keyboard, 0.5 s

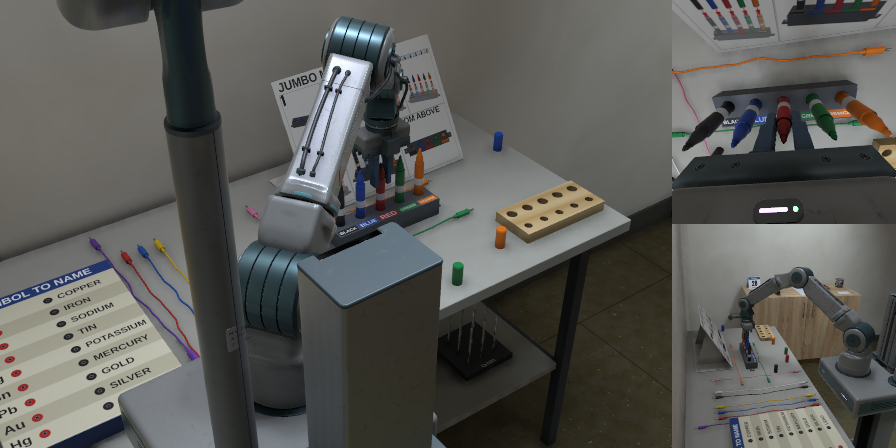R 69 943 1495, 0 100 0, 84 1 54, 19. Base. Camera 1055, -1 58 82, 100 2 0

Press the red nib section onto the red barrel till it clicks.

> r20 w1 x19
